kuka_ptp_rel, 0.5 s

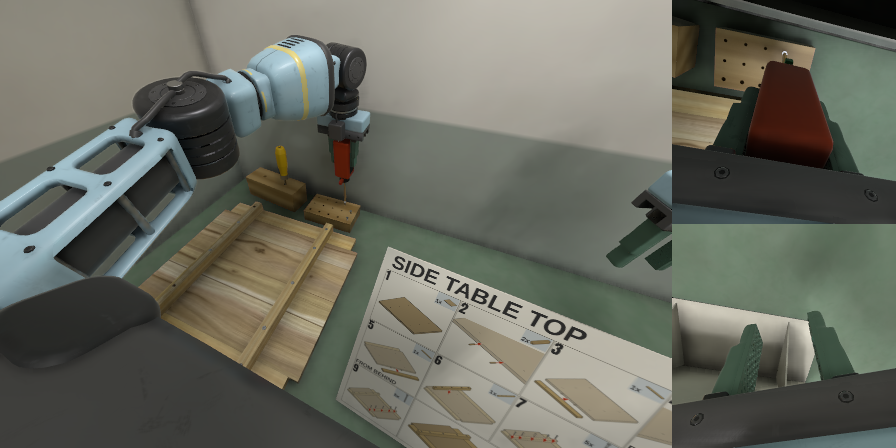R joints 134 43 -95 91 -77 96 -152, 539 -250 265, 1 0 -100, 34 -94 0, 40. L joints 124 18 -99 38 98 -87 19, 702 254 203, 9 0 -100, 0 -100 0, 42. Torso joints 410. Base. Head 25 45. Camera 185 34 529, 64 30 -71, 42 -91 0

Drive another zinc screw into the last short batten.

R: PTP_REL {A1 0.08, A2 0.30, A3 0.04, A4 0.45, A5 0.02, A6 -0.01, A7 0.17}
L: PTP_REL {A1 2.60, A2 -0.76, A3 1.31, A4 -1.69, A5 -0.21, A6 -3.40, A7 -0.83}
L: GRIP(31.8)
